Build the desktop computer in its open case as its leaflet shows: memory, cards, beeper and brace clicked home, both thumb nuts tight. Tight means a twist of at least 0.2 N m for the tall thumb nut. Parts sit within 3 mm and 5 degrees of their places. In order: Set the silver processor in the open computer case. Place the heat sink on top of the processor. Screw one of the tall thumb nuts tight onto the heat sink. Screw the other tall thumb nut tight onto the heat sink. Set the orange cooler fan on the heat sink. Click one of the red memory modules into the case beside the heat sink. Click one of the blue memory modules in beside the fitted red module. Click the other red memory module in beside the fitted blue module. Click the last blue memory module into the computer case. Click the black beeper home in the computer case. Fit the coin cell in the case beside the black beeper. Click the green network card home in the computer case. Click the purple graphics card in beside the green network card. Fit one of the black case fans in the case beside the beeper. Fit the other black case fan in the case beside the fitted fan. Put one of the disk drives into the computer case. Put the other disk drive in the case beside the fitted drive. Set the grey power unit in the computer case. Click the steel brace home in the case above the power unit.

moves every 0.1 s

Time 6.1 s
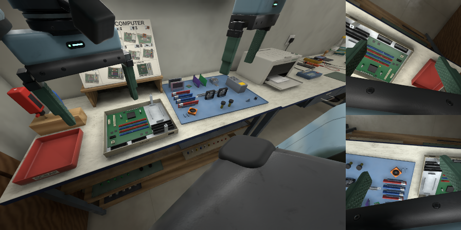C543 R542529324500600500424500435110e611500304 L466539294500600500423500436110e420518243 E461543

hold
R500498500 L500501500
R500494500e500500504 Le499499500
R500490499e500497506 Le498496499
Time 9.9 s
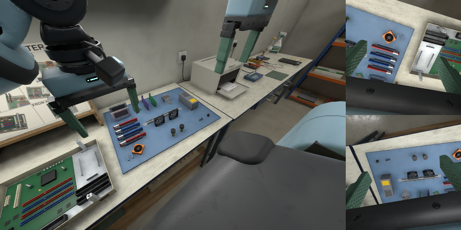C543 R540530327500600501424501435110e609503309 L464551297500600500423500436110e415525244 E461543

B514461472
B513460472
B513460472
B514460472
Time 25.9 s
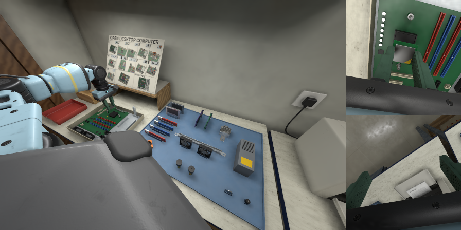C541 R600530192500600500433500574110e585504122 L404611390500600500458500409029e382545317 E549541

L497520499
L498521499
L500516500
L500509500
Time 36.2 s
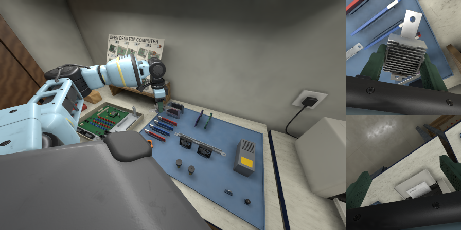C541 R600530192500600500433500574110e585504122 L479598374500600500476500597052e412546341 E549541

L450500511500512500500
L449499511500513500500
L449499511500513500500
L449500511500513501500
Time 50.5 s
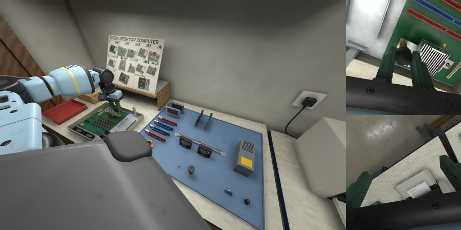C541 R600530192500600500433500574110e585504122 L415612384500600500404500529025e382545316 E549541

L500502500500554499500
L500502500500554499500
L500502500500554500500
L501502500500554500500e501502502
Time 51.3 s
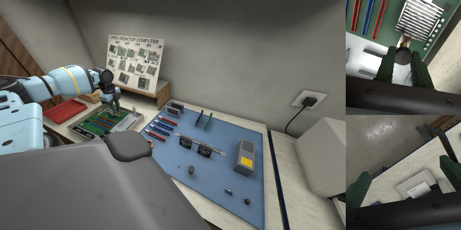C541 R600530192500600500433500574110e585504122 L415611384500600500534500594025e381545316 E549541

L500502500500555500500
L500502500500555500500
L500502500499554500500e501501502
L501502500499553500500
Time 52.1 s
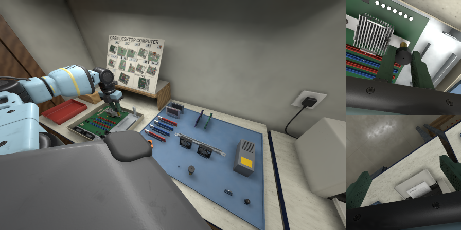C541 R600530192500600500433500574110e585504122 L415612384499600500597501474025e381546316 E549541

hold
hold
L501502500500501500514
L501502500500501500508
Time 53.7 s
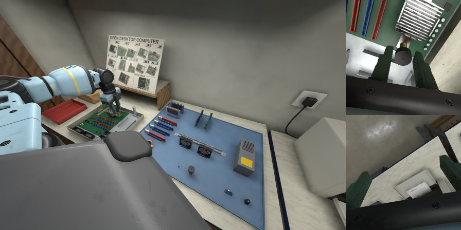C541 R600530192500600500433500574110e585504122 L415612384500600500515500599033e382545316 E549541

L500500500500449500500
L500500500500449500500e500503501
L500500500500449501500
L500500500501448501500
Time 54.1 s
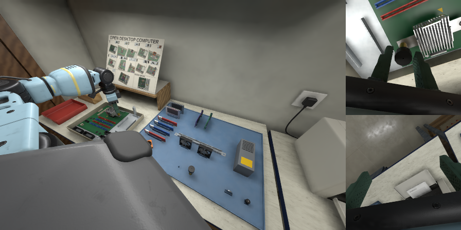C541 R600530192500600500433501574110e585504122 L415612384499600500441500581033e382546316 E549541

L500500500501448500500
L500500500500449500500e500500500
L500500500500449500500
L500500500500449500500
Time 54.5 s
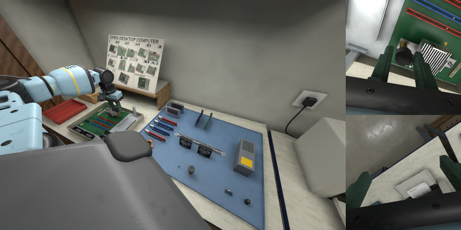C541 R600530192500600500433500574110e585504122 L415612384499600500401499516033e382545316 E549541

L500500500500449500500e499502499
L500500500500448500500
L500500500500449500500
L500500500500449501500
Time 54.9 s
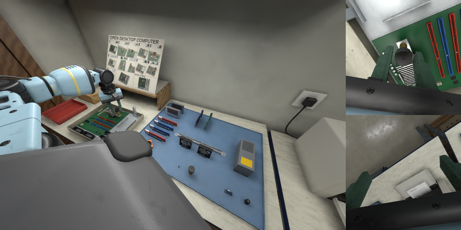C541 R600530192500600500433500574110e585504122 L415612384499600499419499441033e382546316 E549541

L500500500501448501500e499502499
L500500500501449500500
L500500500500460500500
L500500500500481500500
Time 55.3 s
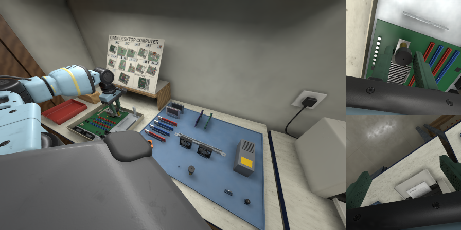C541 R600530192500600500433500574110e585504122 L415612384499600499468499405033e382546316 E549541

hold
L500500500
L500500500500500500467
hold
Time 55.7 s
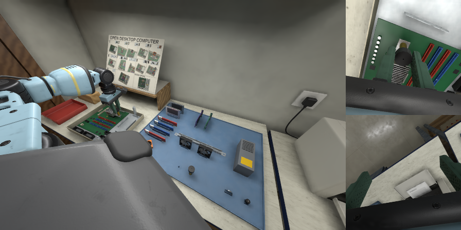C541 R600530192500600500433500574110e585504122 L415612384499600500472499404026e382546316 E549541

L500500500
hold
L500500500500504500500
L500500500500522500500
L500500500500541500500e499502499
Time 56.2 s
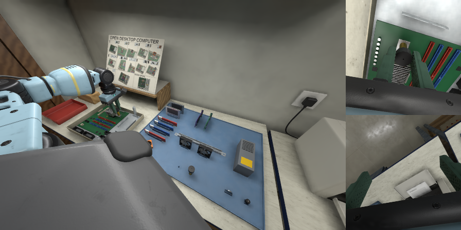C541 R600530192500600500433500574110e585504122 L415612384499600500458499409025e382545316 E549541

L500500500499550500500
L500500500499552500500
L500500500500552500500
L500500500499552500500e500502500
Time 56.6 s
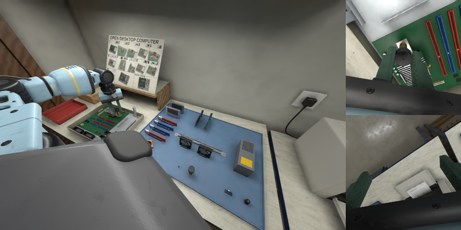C541 R600530192500600500433500574110e585504122 L415612384499600500407499464025e381545316 E549541

L500500500499552500500
L500500500499551499500
L500500500500552500500
L500500500500551500500e500503501
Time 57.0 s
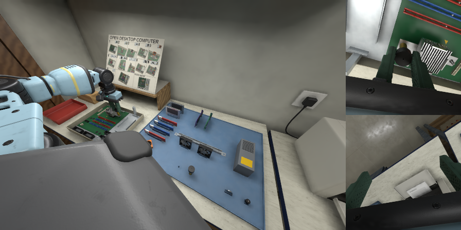C541 R600530192500600500433500574110e585504122 L414612384499600500409499541025e381545316 E549541

L500500500500552500500
L501500500500552500500
L501500500499551500500
L501500500499551500500e501502502
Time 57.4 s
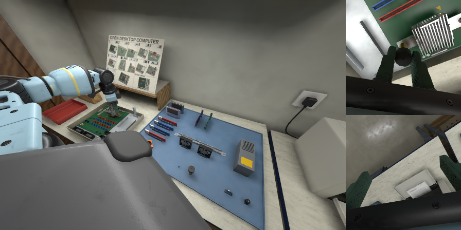C541 R600530192500600500433501574110e585504122 L415612384499600500464500593025e382545316 E549541

L501500500499552499500
L501500500499551499500
L501500500500552500500
L501500500500552500500e499502499
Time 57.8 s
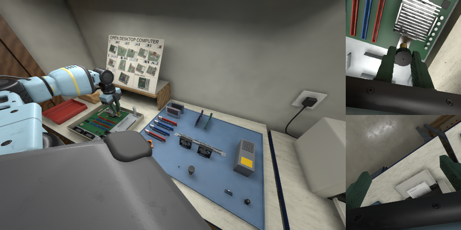C541 R600530192500600500433500574110e585504122 L415612384499600500540500592025e382545316 E549541

L501500500499552500500
L501500500499552499500
L500500500499552499500
L500500500499551500500e500502500
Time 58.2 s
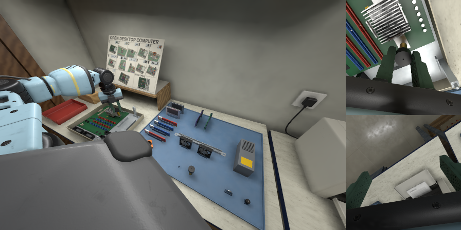C541 R600530192500600500433500574110e585504122 L415612384500600500593500535025e382545316 E549541

L501500500500552500500
L500500500500548500500
L500500500500529500500
L500500500500510500500
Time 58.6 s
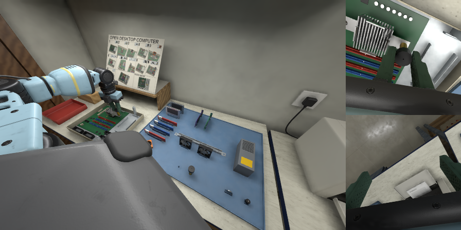C541 R600530192500600500433500574110e585504122 L415612384499600500597501475025e382545316 E549541

hold
hold
L500500500500500500514
L500500500500500500508
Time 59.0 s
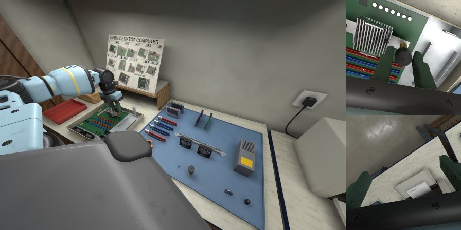C541 R600530192500600500433500574110e585504122 L415612384499600500596501471037e382545316 E549541

hold
hold
L500500500500496500500
L500500500500478500500
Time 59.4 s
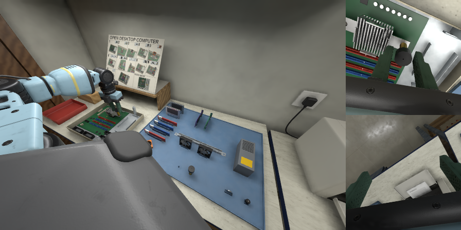C541 R600530192500600500433500574110e585504122 L415612384499600500597500477033e382545316 E549541

L500500500500459500500e500504501
L500500500500450500500
L500499500500449500500
L500500499500449500500
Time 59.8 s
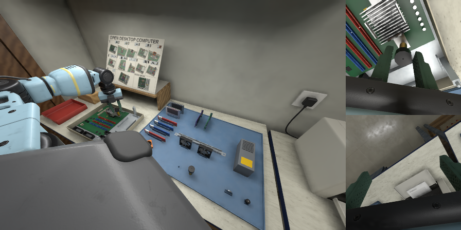C541 R600530192500600500433501574110e585504122 L415612384500600499587500549033e382546316 E549541

L500500500501449500500e499500499
L500500500501448500500
L500500500500448500500
L500500500500448500500e500503501
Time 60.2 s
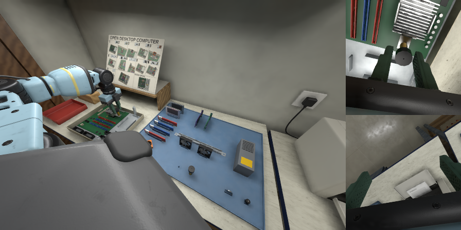C541 R600530192500600500433500574110e585504122 L415612384500600500526500597033e381545316 E549541

L500500501500449500500
L500500500500449500500
L500500500500448500500
L500500500500449500500e500501500
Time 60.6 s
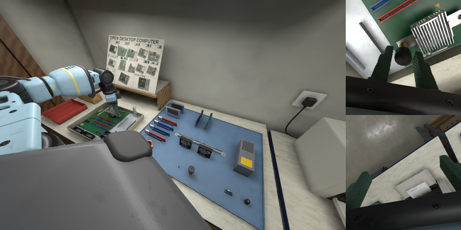C541 R600531192500600500433500574110e585504122 L415612384500600500451500587033e381546316 E549541

L500500500500449500500
L500500500500448500500
L500500500500449500500e500502501
L500500500500449500500
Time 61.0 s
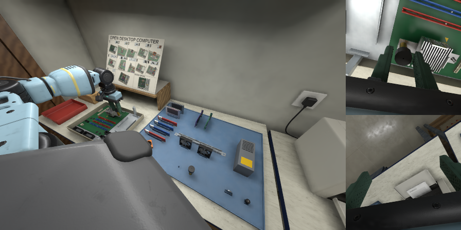C541 R600530192500600500433500574110e585504122 L415612384499600500407499536033e381546316 E549541

L500500500500449500500
L500500499500448500500
L500500500500448500500e500501500
L500500500500449500500
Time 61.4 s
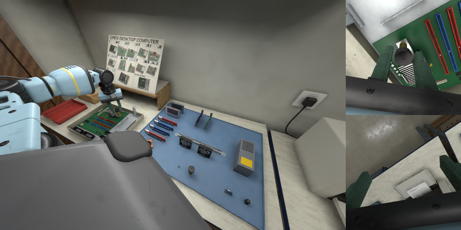C541 R600530192500600500433500574110e585504122 L414612384499600500413499450033e381546316 E549541

L500500500500449500500
L500500500500449501500e500500500
L500500500501452501500
L501500500501470500500
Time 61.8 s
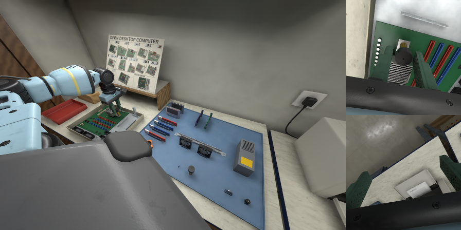C541 R600530192500600500433501574110e585504122 L415612384499600500462499408033e382546316 E549541

L500500500
L500500500500499500500
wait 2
L500500500500500500467
hold
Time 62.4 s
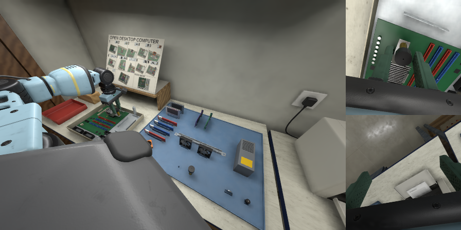C541 R600530192500600500433500574110e585504122 L415612384499600500471500404026e382545316 E549541

hold
hold
L500500500500503500500
L500500500500522500500
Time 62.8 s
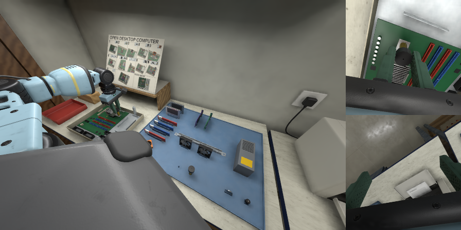C541 R600530192500600500433500574110e585504122 L415612384499600500469500405025e382545316 E549541

L500500500499541500500e500501500
L500500500499549500500
L500500500499552500500
L500500500499551500500e499502499
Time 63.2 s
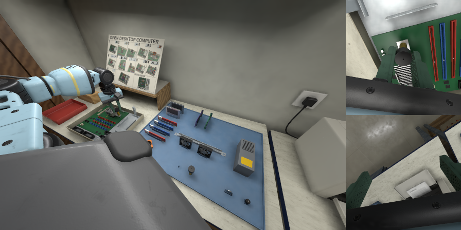C541 R600530192500600500433500574110e585504122 L415612384499600500415499447025e381545316 E549541

L500500501499552500500
L500500501499552500500
L500500501500551500500
L500500501500551500500e500503501
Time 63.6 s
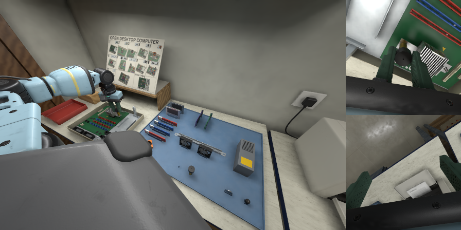C541 R600531192500600500433500574110e585504122 L415612384499600500402499522025e381545316 E549541

L500500501500552500500
L500500501500552500500
L501500500500551500500
L501500500500551500500e500500500
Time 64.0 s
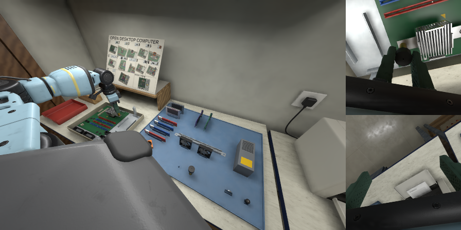C541 R600531192500600500433500574110e585504122 L415613384499600500447499585025e381546316 E549541

L501500500499551500500
L501500500499551500500
L501500500499551500500e500501500
L501500500499552500500
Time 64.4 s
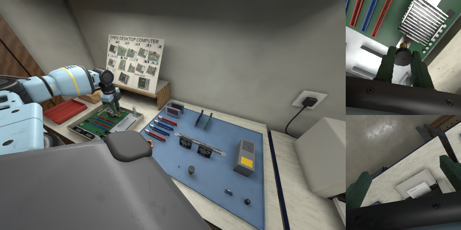C541 R600530192500600500433500574110e585504122 L415612384499600500522500598025e381545316 E549541

L501500500499552499500
L501500500499551499500e500503501
L501499500500551500500
L501499500500551500500
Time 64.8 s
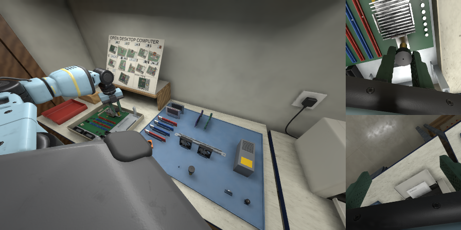C541 R600530192501600500433501574110e585504122 L415613384500600500584500554025e382546316 E549541

L500499500500552500500
L500499500499552500500
L500499500499548500500e500502500
L501499500500530500500
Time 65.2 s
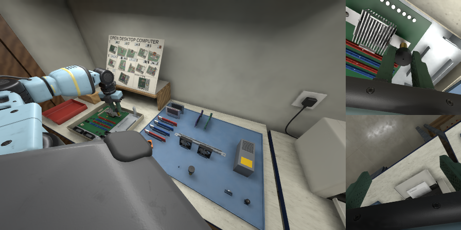C541 R600530192500600500433500574110e585504122 L415612384499600499598500480025e382546316 E549541

hold
hold
hold
L500499500500500500514
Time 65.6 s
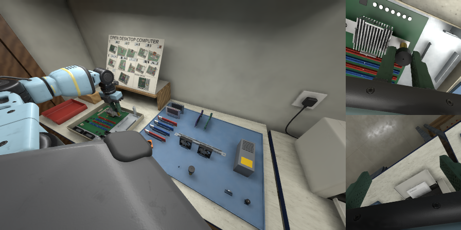C541 R600530192500600500433501574110e585504122 L415612384499600500596500471025e382546316 E549541

L500499500500500500508
hold
hold
L500501500500488500500
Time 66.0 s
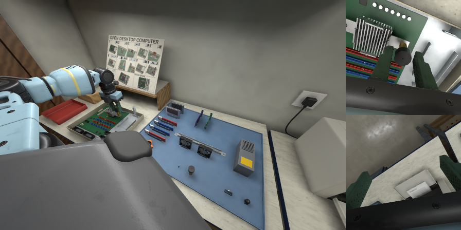C541 R600530192500600500433501574110e585504122 L415612384499600500596500473033e382546316 E549541

L500501500500467500500
L500500500500453500500
L500500500501449501500e499502499
L500500500501449501500
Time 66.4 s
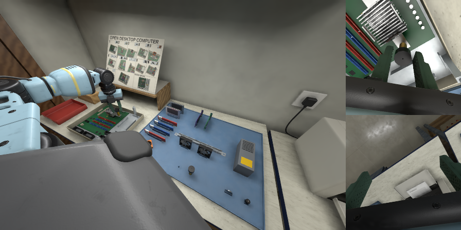C541 R600530192500600500433500574110e585504122 L415612384499600500591501541033e382546316 E549541

L500500500500449500500
L499500500500448500500
L500500500500448500500e500503501
L500500500500449500500
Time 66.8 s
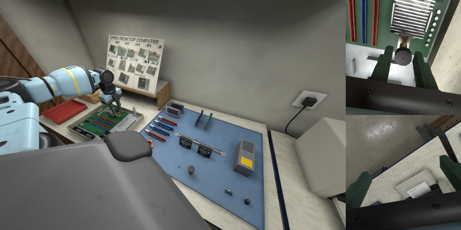C541 R600530192500600500433500574110e585504122 L415612384500600500535501594033e382546316 E549541

L500500500500449501500
L500500500500449501500
L500500500501449500500
L500500500501449500500e499502499
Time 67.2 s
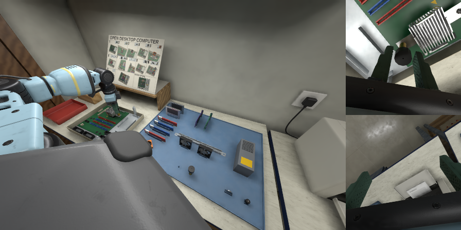C541 R600530192500600500433500574110e585504122 L414612384499600500459500591033e382545316 E549541

L500500500500448500500
L500500500500448500500
L500500500500449501500e500500500
L500499500500449501500
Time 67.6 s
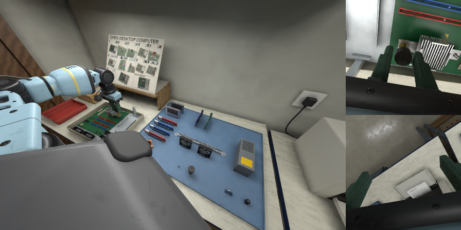C541 R600530192500600500433500574110e585504122 L415612384499600499406499535033e382546316 E549541

L500500500500448500500
L500500500501448500500e499501499
L500500500501449500500
L500500500500449500500
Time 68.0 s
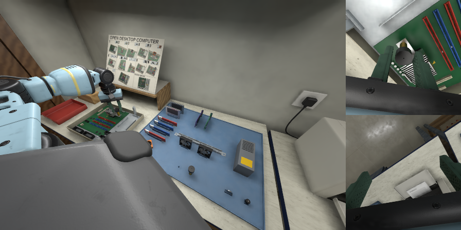C541 R600530192500600500433501574110e585504122 L415612384499600499409499459033e382546316 E549541

L500500500500448500500e500502501
L501500500500449500500
L500500500500449500500
L500500500500460501500
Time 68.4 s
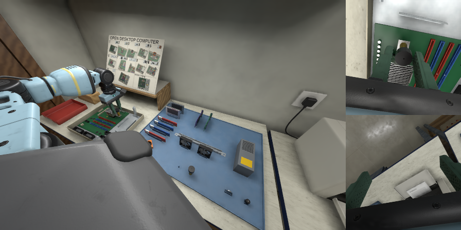C541 R600531192500600500433500574110e585504122 L415612384500600499463499407033e382546316 E549541

L500500500500482501500
L500501500500496500500
hold
hold
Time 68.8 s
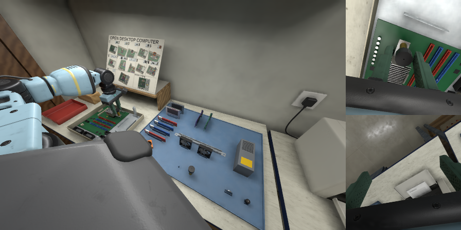C541 R600531192500600500433500574110e585504122 L415613384499600499471499404033e382546316 E549541

L500499500500500500467
hold
L500500500
hold
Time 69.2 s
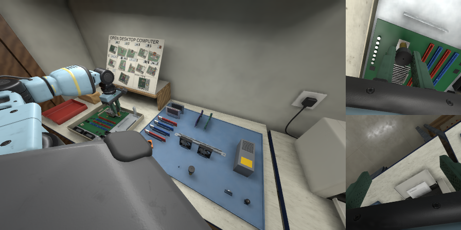C541 R600531192500600500433500574110e585504122 L415613384499600499471499404025e382546316 E549541

L500500500501504500500
L500500500500522500500e499504499
L500500500500541500500
L500500500500549499500
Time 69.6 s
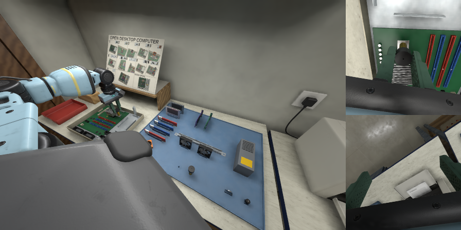C541 R600530192500600500433500574110e585504122 L415612384499600500435499424025e382546316 E549541

L500500500499552499500
L500500500499552500500
L500500500500551500500e499502499
L500500500500551500500
